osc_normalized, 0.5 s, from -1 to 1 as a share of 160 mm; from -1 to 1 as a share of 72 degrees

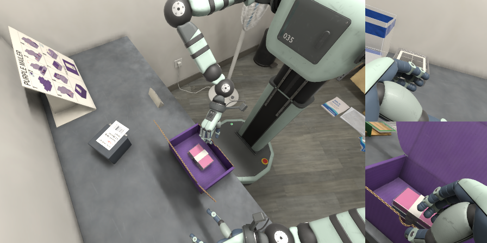R 390 17 874, 4 42 -91, 98 16 11, 26, tips 13 20 105, 18 59 105, 3 59 105, -11 60 102. L 603 232 917, 30 -89 -35, -95 -33 1, 69, tips 13 2 105, 18 -80 106, 3 -80 105, -11 -81 102. Base. Camera 651 198 1510, -27 -43 -86, -85 53 0

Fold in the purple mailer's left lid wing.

[-0.001, -0.002, -0.141, 0.000, 0.000, 0.000, 0.59, -0.001, 0.030, 0.000, 0.000, -0.037, -0.001, 0.000, -0.018, -0.004, 0.000, -0.040, 0.000, 0.006, -0.025, -0.010, -0.001, 0.001, -0.007, -0.71, 0.000, 0.000, 0.000, 0.000, 0.000, 0.000, 0.000, 0.000, 0.000, 0.000, 0.000, 0.000, 0.000, 0.000, 0.000]
